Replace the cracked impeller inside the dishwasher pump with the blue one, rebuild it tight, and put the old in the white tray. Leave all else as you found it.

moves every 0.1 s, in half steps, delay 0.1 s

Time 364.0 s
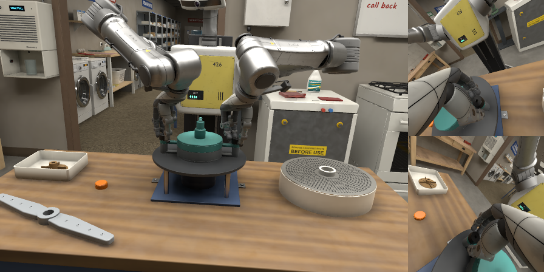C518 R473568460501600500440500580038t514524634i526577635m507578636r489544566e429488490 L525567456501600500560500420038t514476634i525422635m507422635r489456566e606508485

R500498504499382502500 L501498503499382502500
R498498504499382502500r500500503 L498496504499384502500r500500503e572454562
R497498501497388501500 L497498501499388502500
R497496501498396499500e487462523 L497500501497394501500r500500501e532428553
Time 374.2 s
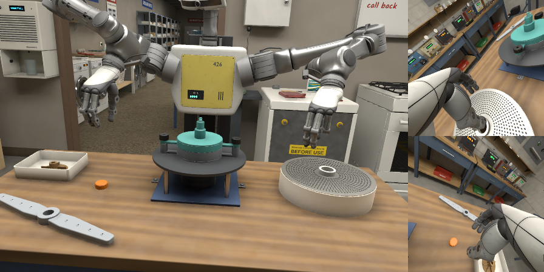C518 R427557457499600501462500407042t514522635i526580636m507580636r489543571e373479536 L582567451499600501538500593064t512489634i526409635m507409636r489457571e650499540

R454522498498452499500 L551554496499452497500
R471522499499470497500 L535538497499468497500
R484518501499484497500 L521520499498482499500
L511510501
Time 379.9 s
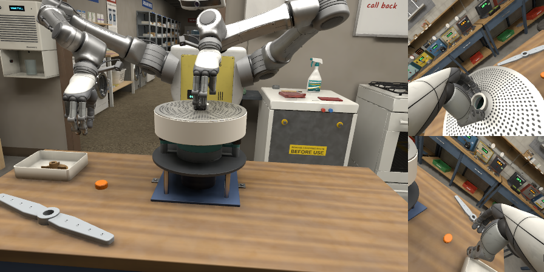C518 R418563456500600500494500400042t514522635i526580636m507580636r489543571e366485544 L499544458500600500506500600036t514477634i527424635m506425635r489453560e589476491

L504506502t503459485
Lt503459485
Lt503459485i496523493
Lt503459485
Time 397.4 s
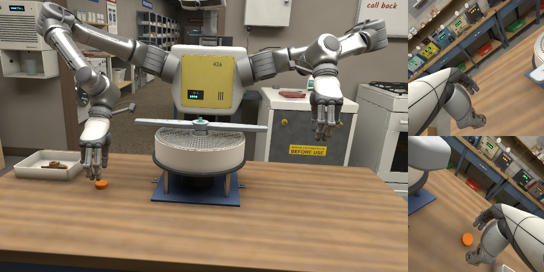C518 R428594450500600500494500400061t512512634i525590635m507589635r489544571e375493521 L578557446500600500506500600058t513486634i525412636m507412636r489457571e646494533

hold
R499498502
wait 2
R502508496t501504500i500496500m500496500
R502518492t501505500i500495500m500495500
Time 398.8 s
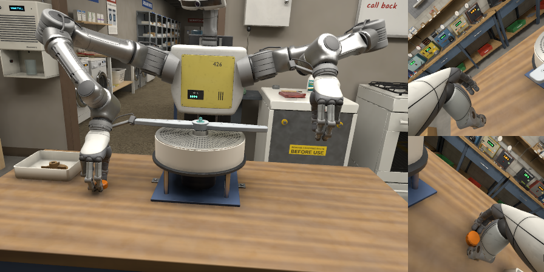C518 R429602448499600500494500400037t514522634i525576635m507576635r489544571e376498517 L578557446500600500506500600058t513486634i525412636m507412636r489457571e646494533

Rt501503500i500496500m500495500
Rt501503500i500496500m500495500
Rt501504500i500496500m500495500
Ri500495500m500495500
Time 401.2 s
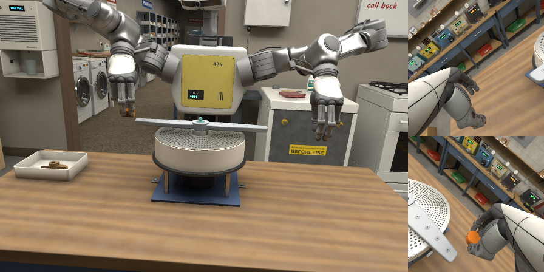C518 R455546452499600499519500402025t515528634i526570635m506568635r489546560e382473527 L579557446500600500506500600058t513486634i525412636m507412636r489457571e646494533

R608478519501470498500t502527491e552484456
R611490518501470498500t502527491e557486452
R613498519500468500500t502527491i498485495e561492447
R613500519501470498500t501527491e561498447
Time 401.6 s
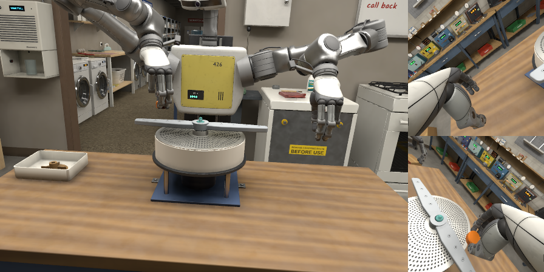C518 R475543455499600500537500407025t515528634i525570635m506568635r489546560e391470521 L579557446500600500506500600058t513486634i525412636m507412636r489457571e646494533

R600500519501472498500t501527491
R582502515499478497500t501527491
R558512513499484497500t501527491
R538522509498488499500t501527491
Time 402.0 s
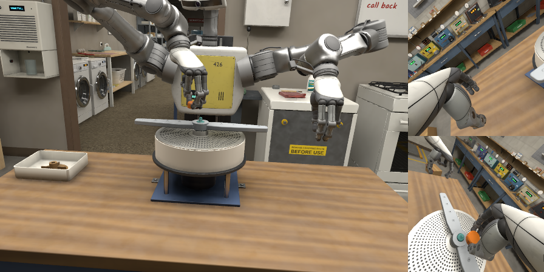C518 R496544458499600500554501416025t515528634i526570635m506568635r489546560e404470510 L579557446500600500506500600058t513486634i525412636m507412636r489457571e646494533

R520522505t501527491
R505514503t501527491
R498508504501500498500t501527491m500486495
Rt501527491
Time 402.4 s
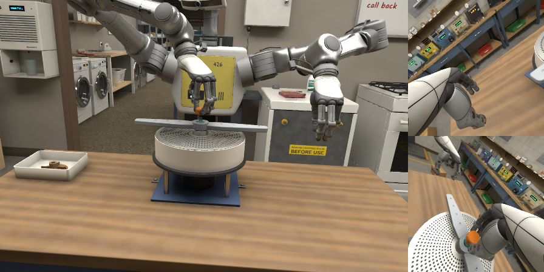C518 R499548458499600500556500417025t515528634i526570635m506568635r489546560e406472507 L579557446500600500506500600058t513486634i525412636m507412636r489457571e646494533

Rt501527491
Rt501527491
Rt501527491
R497500501t501527491m499486494
R496502500t501527491
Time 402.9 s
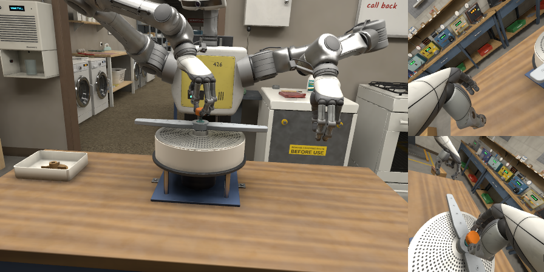C518 R499548458500600500556500417025t515528634i526570635m507568636r489546560e406472507 L579557446500600500506500600058t513486634i525412636m507412636r489457571e646494533

R496506500t501527491
R497510501t501527491
R499512502t500527491
R499512502t500527491
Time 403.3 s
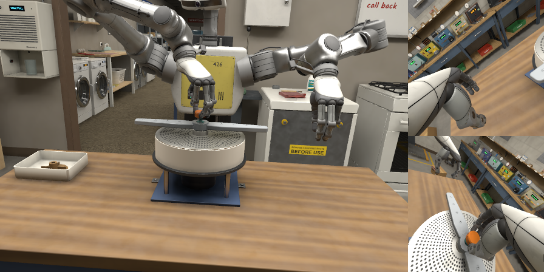C518 R499550458500600500556500417025t515528634i526570635m506568636r489546560e406473507 L579557446500600500506500600058t513486634i525412636m507412636r489457571e646494533

R498508504t500527491
R496506503t500527491
Rt500527491e505498498
Rt500527491
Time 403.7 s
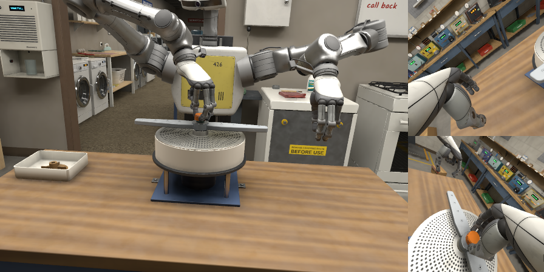C518 R499551458500600500556500417025t515528634i526569635m506568635r489546560e406473506 L579557446500600500506500600058t513486634i525412636m507412636r489457571e646494533

Rt500527491
Rt500527491
Rt500527491
Rt500527491
R499498502500502500500t500525492i498487496m500488495
R499498502500508500500t499524493
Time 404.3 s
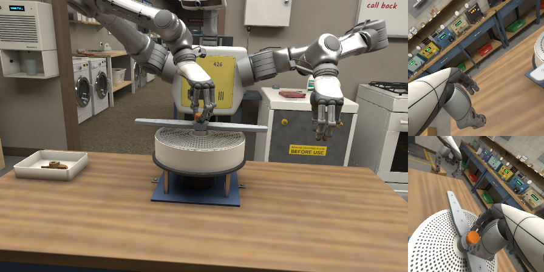C518 R499551458500600500556500417025t515528634i526569635m506568635r489546560e407472507 L579557446500600500506500600058t513486634i525412636m507412636r489457571e646494533

R498498504500520500500t499523493i498488496m500489495
R498500504500532500500t499523493
R498500504499554502500t499522494m500489496
R498500504501584503500t499522494i498489497m500490496
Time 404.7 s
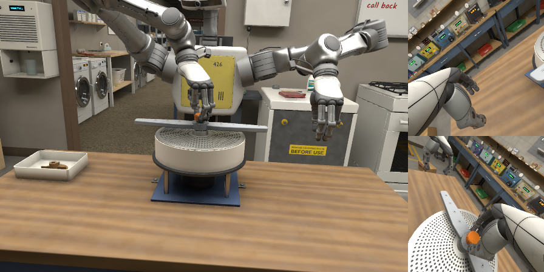C518 R499552458500600500541500409025t515527634i526569635m507568635r489546560e410469507 L579557446500600500506500600058t513486634i525412636m507412636r489457571e646494533

R500500504501604503500t499522494e616450499
R501500503499612502500t499522494
R501500503499612502500t499521494e624480491
R501500503499612502500t499522494i498490497
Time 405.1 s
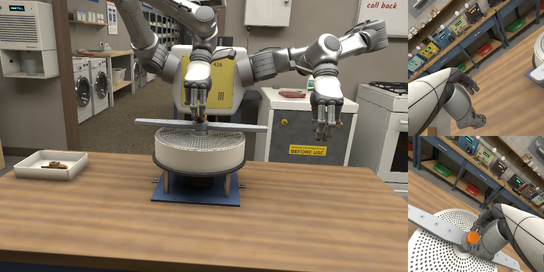C518 R499551458500600500461500408025t515527634i526569635m507568635r489546560e436459507 L579557446500600500506500600058t513486634i525412636m507412636r489457571e645494533

R501500503501612503500t499522494
R501500503502612501500t499522494e593524478
R502500501502612501500t499522494
R502500501500610500500t499522494
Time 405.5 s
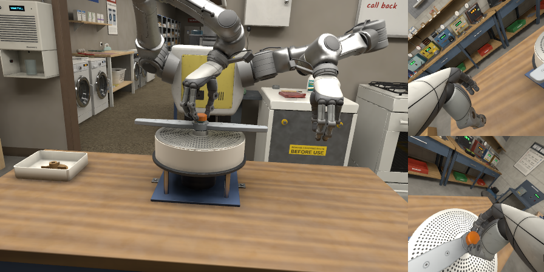C518 R498551458500600500407500463025t515527634i525569635m507568635r489546560e454462503 L579557446500600500506500600058t513486634i525412636m507412636r489457571e645494533

R502500501500610500500t499522494
R501500498500612500500t499521494e534554467
R501500498500612500500t499521494
R501500498501612498500t498521494
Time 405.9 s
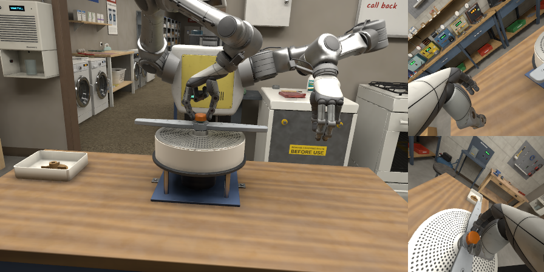C518 R499551458499600500408499540025t515528634i526570635m507569636r489546560e461472497 L579557446500600500506500600058t513486634i525412636m507412636r489457571e645494533

R499500497501610498500t498520494e486548469
R499500497501612498500t498520494i498488496
R499500497501612498500t498520494
R497500496501612498500t498519494e440518486
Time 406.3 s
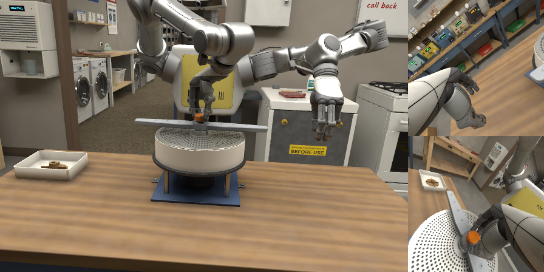C518 R499552458499600500463499593025t515529634i526570635m507570636r489546560e455479492 L579557446500600500506500600058t513486634i525412636m507412636r489457571e645494533

R497500496499612497500t498519494
R496500498499612497500t498519494m499488495e407504499
R496498498499614497500t498518494
R495498497499614497500t498519495
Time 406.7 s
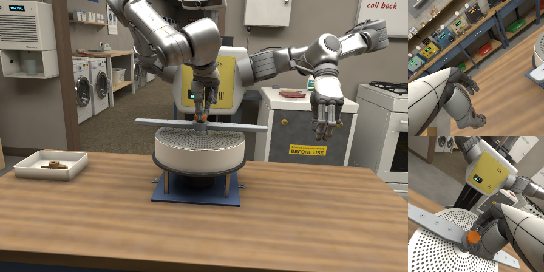C518 R499552458499600500540500592025t515529634i526571635m507569635r489546560e438478493 L579557446500600500506500600058t513486634i525412636m507412636r489457571e646494533

R496498498499612497500t498519495m500488496e400478532
R496498498499612497500t498519495
R496498498499602497500t498519494
R496498498499582497500t498520494
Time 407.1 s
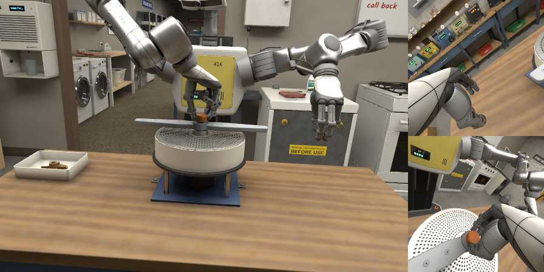C518 R499552458499600500592501539025t515528634i526570635m507569636r489546560e420471501 L579557446500600500506500600058t513486634i525412636m507412636r489457571e646494533

R496498500499558497500t498520495
R496498500498536499500t498520494
R496498500498520499500t498520494
Rt498520494
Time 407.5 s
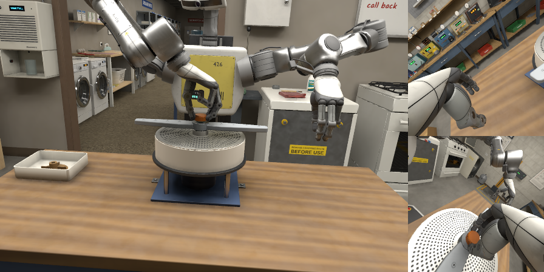C518 R499552458500600500600500510025t515528634i526570635m507569636r489546560e416467506 L579557446500600500506500600058t513486634i525412636m507412636r489457571e646494533

Rt498520494
Rt498520494
Rt498520494
Rt499510498i499494499m500494498
Rt500501500i500499500m500499500
R496498500500498500500t500499500i500501500m500501500
R496498500500496500500
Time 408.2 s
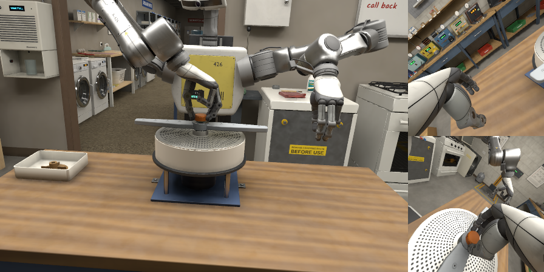C518 R499552458500600500600500509028t515527634i526572636m507571636r489546560e416467506 L579557446500600500506500600058t513486634i525412636m507412636r489457571e646494533

R497500501498488499500t500499500i500501500m500500499
R497500501498476499500t500499500m500500499
R497500501500452500500t499495500i499504500m500505500
R499498502500420500500t499493500i499509500m500512500r500498505
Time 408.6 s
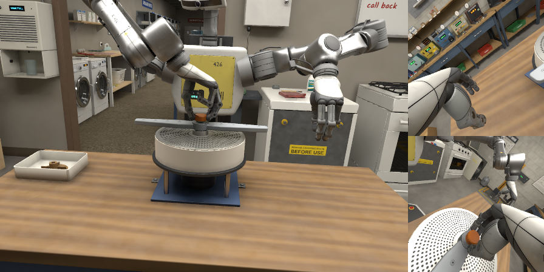C518 R499552458500600499598500522030t515526634i526574636m507572636r489546560e416469505 L579557446500600500506500600058t513486634i525412636m507412636r489457571e646494533

R499500502500398500500i499510499m500513499r500497507
R499500502500390500500i500505499m500507499r500497507
R501498503500388500500t500499500i500501500m500501500r500499506e598544454
R500498504499388502500m500498500r500500504
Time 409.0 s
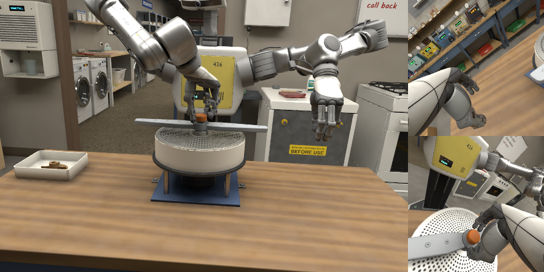C518 R499552457501600500551500586047t513520634i525582635m507584635r489543568e431480493 L579557446500600500506500600058t513486634i525412636m507412636r489457571e646494533

R500498504499386502500r500500503
R498498504499386502500
R498498504499388502500r500500501e589506496
R498498504499388502500
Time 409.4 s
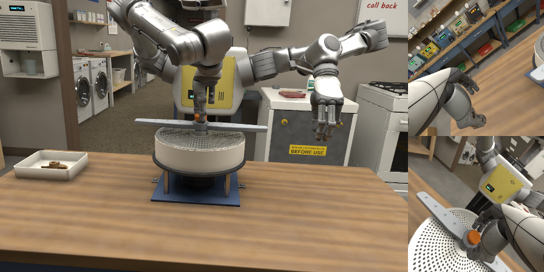C518 R499552458502600500474500597046t513519634i525582636m507582635r489543571e448483490 L579557446500600500506500600058t513486634i525412636m507412636r489457571e646494533

R500498504499388502500
R500498504497388501500
R498498504497388501500e531460524
R498498504497386501500
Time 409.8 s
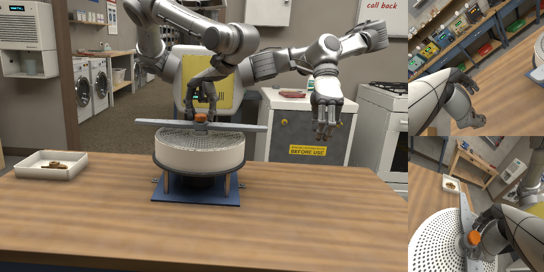C518 R499552458501600501413501550046t513519634i525582636m507582635r489543571e457477493 L579557446500600500506500600058t513486634i525412636m507412636r489457571e645494533

R498498504497386501500
R499498502497386501500
R497496501497388501500e465456525
R498496504498388499500
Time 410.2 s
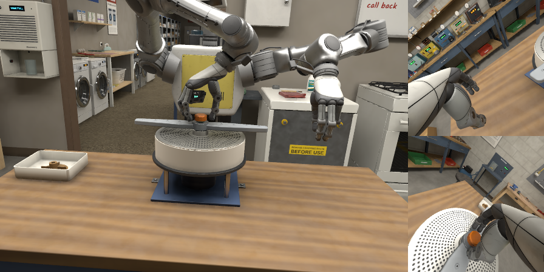C518 R499552458500600501404500471046t513519634i525582636m507582635r489543571e452468499 L579557446500600500506500600058t513486634i525412636m507412636r489457571e645494533

R498496504498388499500
R498498504498388499500e418482518
R498498504499388497500
R498498504501388498500
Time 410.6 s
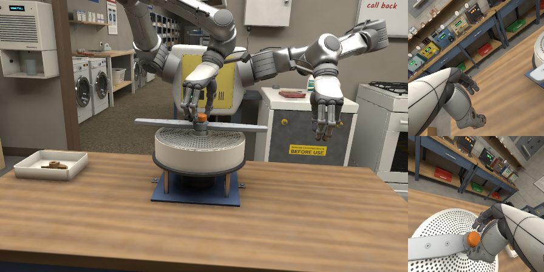C518 R499552458499600500445500417046t513519634i525582636m507582635r489543571e441464502 L579557446500600500506500600058t513486634i525412636m507412636r489457571e645494533

R496496503499388497500e384524510
R496498503499388497500
R498496504499398497500
R496498503499420497500
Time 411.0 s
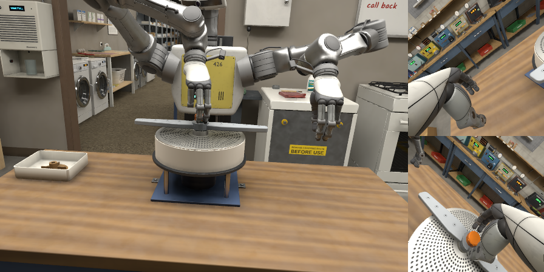C518 R499552458498600500529500404046t513519634i525582636m507582635r489543571e413470505 L579557446500600500506500600058t513486634i525412636m507412636r489457571e646494533

R497498501500444496500e445542500
R499498502502464496500
R499498502502480496500
hold
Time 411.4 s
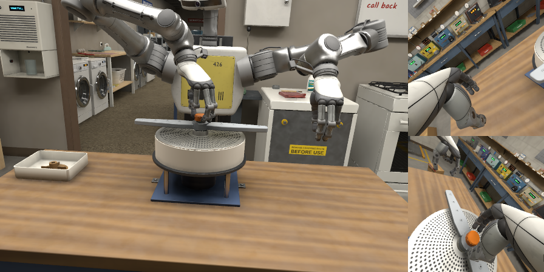C518 R499552458499600500556500417046t513519634i525582636m507582635r489543571e405476505 L579557446500600500506500600058t513486634i525412636m507412636r489457571e646494533

hold
hold
R500498504t501503500i500496500m500497500
R499498506500502500500t501505500i500495500m500496500
Ri500495500m500496500
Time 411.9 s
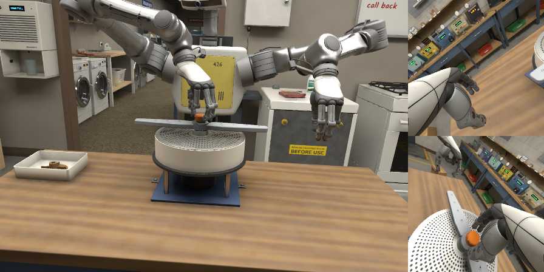C518 R499552458500600500556500417045t514520634i525581636m507582635r489543571e405477505 L579557446500600500506500600058t513486634i525412636m507412636r489457571e646494533

R498498504500502500500t501504500i500494500m500496500
R498498504500502500500t501504500i500494500m500496500
R499498502500504500500i500494500m500496500
R499498502500506500500t501504500i500494500m500496500
